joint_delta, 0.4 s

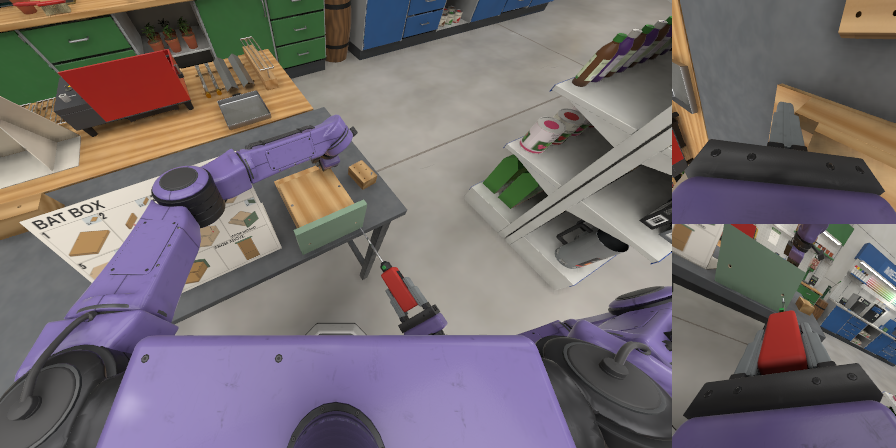R joints 55 68 33 135 -123 99 53, 261 -165 51, 90 43 -4, 36 -69 62, 46. L joints 82 8 88 62 25 96 -33, 667 53 89, 45 23 -87, -77 -40 -50, 0. Torso joints 798. Base. Head 0 60. Camera 117 0 637, 50 0 -87, 0 -100 0

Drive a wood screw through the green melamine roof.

R499494502501505501495490 L500500500500500499500501 B500500500
